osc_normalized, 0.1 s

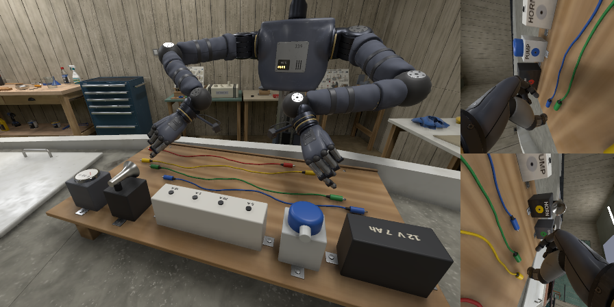R 602 -344 69, 8 -68 -73, 99 10 1, 25, tips 15 19 124, 15 74 125, 6 43 74, -10 40 66, -22 39 60. L 579 182 69, 3 68 -73, -100 3 -1, 25, tips 15 -19 124, 15 -75 125, 6 -44 74, -10 -40 66, -21 -39 60. Camera 1083 104 374, -82 -33 -46, -36 93 -2

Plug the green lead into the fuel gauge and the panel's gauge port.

[0.005, -0.013, -0.066, -0.104, -0.005, -0.001, 0.58, 0.001, 0.037, 0.000, 0.000, -0.026, 0.000, 0.000, 0.000, 0.000, 0.000, 0.000, 0.000, 0.000, 0.000, 0.000, -0.002, 0.010, -0.067, 0.089, -0.003, 0.000, 0.57, 0.001, -0.037, 0.000, -0.006, 0.026, 0.000, 0.000, 0.000, 0.000, 0.000, 0.000, 0.000, 0.000, 0.000, 0.000]
